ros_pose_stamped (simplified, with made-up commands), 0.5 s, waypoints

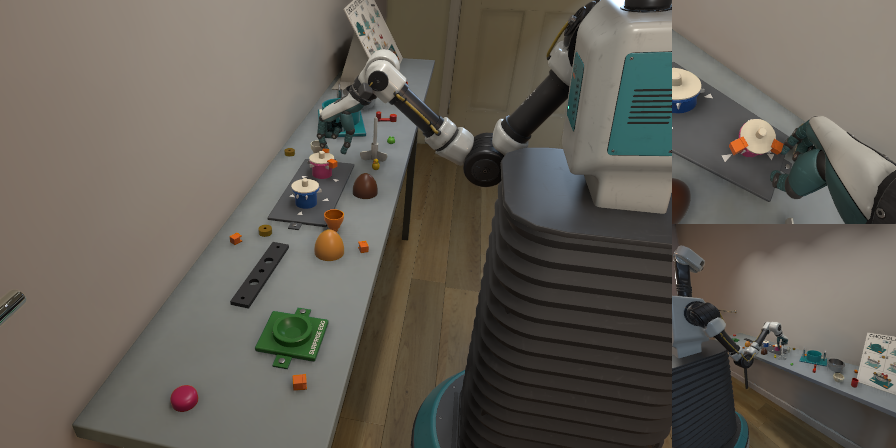R 551 -252 856, 0 7 -100, 100 -1 0, 15, tips 15 26 124, 15 68 126, 6 43 74, -10 40 66, -22 39 60. Base. Camera 279 895 1403, 19 -82 -55, -97 -23 0
pose: {position: {x: 0.5507, y: -0.2521, z: 0.8565}, orientation: {x: -0.709, y: -0.704, z: -0.023, w: 0.025}}
gripper: {position: 0.0149}
thumb: {thumb_x: 0.0150, thumb_y: 0.0259, thumb_z: 0.1242}
index: {index_x: 0.0152, index_y: 0.0683, index_z: 0.1255}
middle: {middle_x: 0.0065, middle_y: 0.0432, middle_z: 0.0741}
ring: {ring_x: -0.0099, ring_y: 0.0399, ring_z: 0.0657}
little: {little_x: -0.0215, little_y: 0.0391, little_z: 0.0595}
base: {forward: 0.0000, left: 0.0000, turn_left: 0.000}

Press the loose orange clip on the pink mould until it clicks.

pose: {position: {x: 0.5518, y: -0.2385, z: 0.8558}, orientation: {x: -0.709, y: -0.705, z: -0.023, w: 0.025}}
thumb: {thumb_x: 0.0157, thumb_y: 0.0254, thumb_z: 0.1242}
index: {index_x: 0.0149, index_y: 0.0679, index_z: 0.1255}
middle: {middle_x: 0.0065, middle_y: 0.0436, middle_z: 0.0740}
ring: {ring_x: -0.0099, ring_y: 0.0399, ring_z: 0.0659}
little: {little_x: -0.0209, little_y: 0.0391, little_z: 0.0590}
base: {forward: 0.0000, left: -0.0004, turn_left: -0.002}
